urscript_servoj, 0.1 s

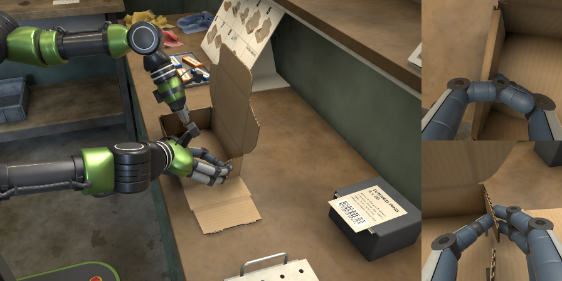R joints -10 -15 90 71 -33 28, 535 -105 45, 87 0 -49, 0 -100 1, 0, tips 0 -5 144, 12 9 147, -12 10 147. L joints -15 -3 99 22 -71 101, 500 107 43, 29 23 -93, 12 -97 -20, 0, tips 0 9 145, 12 23 95, -12 -14 147. Torso joints 757. Base. Camera 343 -656 554, 23 77 -60, 96 -29 0
servoj([-0.1751, -0.2575, 1.5788, 1.2328, -0.5757, 0.4820]) # right
rq_move(255) # right
set_thumb([0.000, -0.005, 0.144]) # right
set_index([0.012, 0.009, 0.147]) # right
set_middle([-0.012, 0.010, 0.147]) # right
servoj([-0.2682, -0.0593, 1.7199, 0.3887, -1.2348, 1.7695]) # left
rq_move(255) # left
set_thumb([0.000, 0.009, 0.145]) # left
set_index([0.012, 0.023, 0.095]) # left
set_middle([-0.012, -0.014, 0.147]) # left
set_torso([0.757])
set_base([0.000, 0.000, 0.0000])

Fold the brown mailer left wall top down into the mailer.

servoj([-0.1862, -0.2545, 1.5747, 1.2316, -0.5641, 0.4889]) # right
set_thumb([0.000, 0.005, 0.140]) # right
set_index([0.012, 0.001, 0.143]) # right
set_middle([-0.012, -0.002, 0.142]) # right
servoj([-0.1803, -0.0805, 1.7331, 0.5648, -1.2298, 1.6810]) # left
set_thumb([0.000, 0.000, 0.141]) # left
set_index([0.012, 0.019, 0.101]) # left
set_middle([-0.012, 0.009, 0.136]) # left
